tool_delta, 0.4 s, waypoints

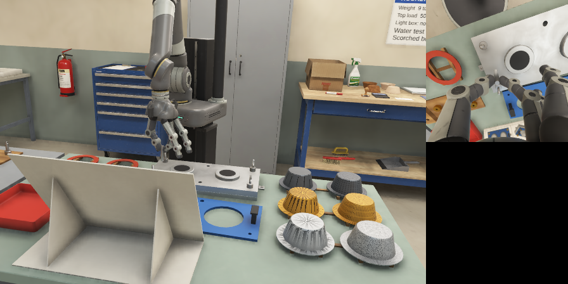R -169 422 1184, 3 100 -2, 87 -4 -50, 6, tips 0 -16 175, 30 96 176, 0 13 178, -30 96 176. Base. Camera 549, 1 32 95, 100 -4 0

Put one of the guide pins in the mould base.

R593602512499501500494t500513494i500500500m500479490r500500500
